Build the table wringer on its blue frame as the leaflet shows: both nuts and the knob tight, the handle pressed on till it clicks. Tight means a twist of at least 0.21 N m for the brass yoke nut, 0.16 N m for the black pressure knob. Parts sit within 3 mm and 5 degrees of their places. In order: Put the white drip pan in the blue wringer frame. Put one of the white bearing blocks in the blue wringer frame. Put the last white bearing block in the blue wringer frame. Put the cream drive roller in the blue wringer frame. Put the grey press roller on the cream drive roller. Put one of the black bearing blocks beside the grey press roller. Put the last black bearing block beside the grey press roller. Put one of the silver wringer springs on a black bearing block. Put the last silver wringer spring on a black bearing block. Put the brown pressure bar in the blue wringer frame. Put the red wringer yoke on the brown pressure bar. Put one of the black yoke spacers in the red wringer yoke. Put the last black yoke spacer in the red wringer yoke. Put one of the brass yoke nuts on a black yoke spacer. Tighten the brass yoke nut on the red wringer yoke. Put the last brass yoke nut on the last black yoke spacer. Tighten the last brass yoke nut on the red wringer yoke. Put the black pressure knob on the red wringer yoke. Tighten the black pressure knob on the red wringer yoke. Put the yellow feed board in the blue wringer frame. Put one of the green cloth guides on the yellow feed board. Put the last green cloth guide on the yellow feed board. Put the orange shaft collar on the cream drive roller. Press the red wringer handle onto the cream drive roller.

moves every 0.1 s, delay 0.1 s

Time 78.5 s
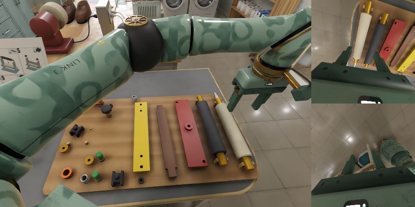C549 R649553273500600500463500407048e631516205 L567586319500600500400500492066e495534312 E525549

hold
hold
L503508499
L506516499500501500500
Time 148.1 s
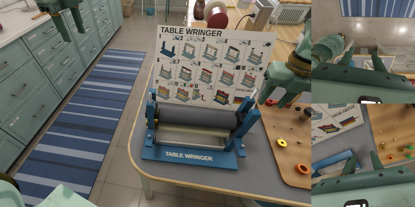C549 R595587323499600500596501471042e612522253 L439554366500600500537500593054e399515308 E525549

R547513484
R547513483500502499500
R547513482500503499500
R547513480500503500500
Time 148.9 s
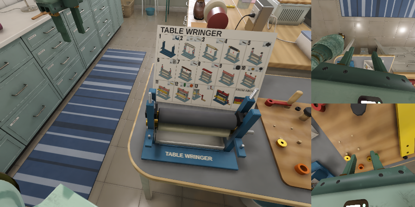C549 R637600306499600500593501464042e626530236 L439554366500600500537500593054e399515308 E525549

R545513478500503499500
R545512477500503500500
R542511478500503499500
R537510481500502499500
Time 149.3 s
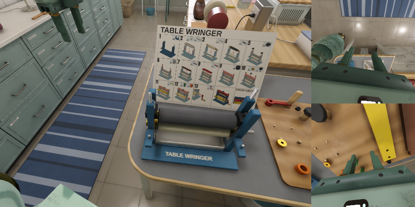C549 R657605297500600500591500459042e628535232 L439554366500600500537500593054e399515308 E525549

R526507487
R511503494
hold
hold
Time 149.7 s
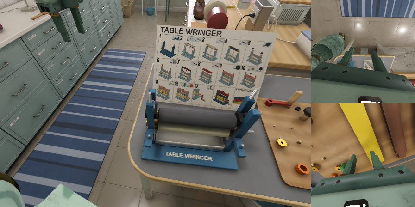C549 R664607293500600500591500459042e628537232 L439554366500600500537500593054e399515308 E525549

hold
hold
hold
B502497504
B506491510
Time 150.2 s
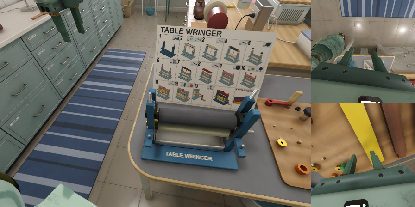C549 R664607293500600500591500459042e628537232 L439554367500600500538500593054e399515309 E525549

B510485516
B514479522
B517475528
B520472532
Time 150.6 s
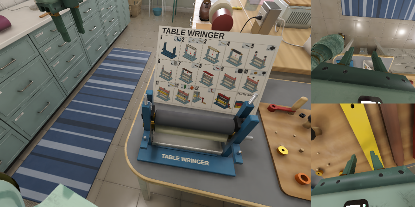C549 R664607293500600500591500459042e628537232 L439554367500600500537500593054e399515309 E525549

R500499500500501500500 B521470534
B522469535
B522469535
B520470533
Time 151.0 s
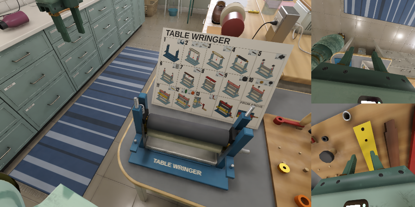C549 R664607293500600500591500458042e628537232 L439554366500600500537500593054e399515308 E525549

B518473529
B515478524
B512483519
B508489513
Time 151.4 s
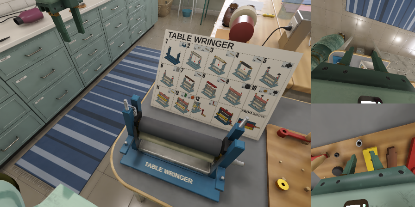C549 R664607293500600500591500458042e628537232 L439554366500600500537500593054e399515308 E525549

hold
hold
hold
hold
